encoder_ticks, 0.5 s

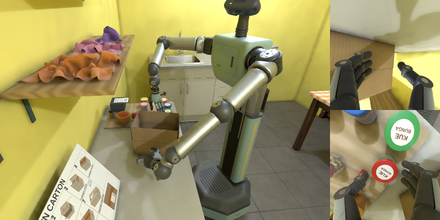R joints 93 47 -118 106 -65 -4 38, 484 -263 93, 0 0 -100, -33 94 1, 77, tips 0 -48 145, 23 46 147, 0 47 147, -23 46 147. L joints 64 17 -106 18 -20 75 -48, 682 134 76, 4 -91 -42, 100 4 0, 59, tips 0 39 145, 23 -38 147, 0 -38 147, -23 -38 147. Torso joints 831. Base. Camera 870 862 786, -33 -80 -50, -92 38 -1
3110,2578,708,3249,1313,1999,2483,77,0,-48,145,23,46,147,0,47,147,-23,46,147,2779,2243,843,2250,1823,2898,1499,59,0,39,145,23,-38,147,0,-38,147,-23,-38,147,831,0,0,2048

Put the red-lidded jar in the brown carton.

3085,2573,703,3234,1336,1979,2473,75,0,-46,145,23,46,147,0,46,147,-23,46,147,2779,2242,842,2249,1825,2899,1500,60,0,40,145,23,-38,147,0,-38,147,-23,-38,147,831,0,0,2048
